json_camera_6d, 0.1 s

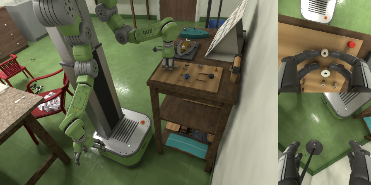R -249 321 883, 14 73 67, 89 -39 24, 126, tips 18 -74 147, 18 74 147, -18 74 147, -18 -74 147. L 182 -153 1038, 14 73 67, 28 -68 68, 22, tips 18 19 130, 18 -19 130, -18 -19 131, -18 19 131. Base. Camera 1483, -14 -73 -67
{"right": {"position": [-0.249, 0.321, 0.883], "rotation": [-0.433, -0.567, 0.701, 0.891, -0.386, 0.238], "gripper": 0.126, "thumb": [0.018, -0.074, 0.147], "index": [0.018, 0.074, 0.147], "middle": [-0.018, 0.074, 0.147], "ring": [-0.018, -0.074, 0.147]}, "left": {"position": [0.182, -0.153, 1.038], "rotation": [-0.951, -0.095, 0.295, 0.279, -0.677, 0.681], "gripper": 0.022, "thumb": [0.018, 0.019, 0.130], "index": [0.018, -0.019, 0.130], "middle": [-0.018, -0.019, 0.131], "ring": [-0.018, 0.019, 0.131]}, "base": [0.000, 0.000, 0.000]}

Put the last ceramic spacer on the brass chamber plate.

{"right": {"position": [-0.249, 0.321, 0.883], "rotation": [-0.433, -0.568, 0.700, 0.891, -0.386, 0.238], "gripper": 0.126, "thumb": [0.018, -0.074, 0.147], "index": [0.018, 0.074, 0.147], "middle": [-0.018, 0.074, 0.147], "ring": [-0.018, -0.074, 0.147]}, "left": {"position": [0.183, -0.150, 1.040], "rotation": [-0.950, -0.094, 0.296, 0.279, -0.677, 0.681], "gripper": 0.022, "thumb": [0.018, 0.019, 0.131], "index": [0.018, -0.019, 0.130], "middle": [-0.018, -0.019, 0.131], "ring": [-0.018, 0.019, 0.131]}, "base": [0.000, 0.000, 0.000]}
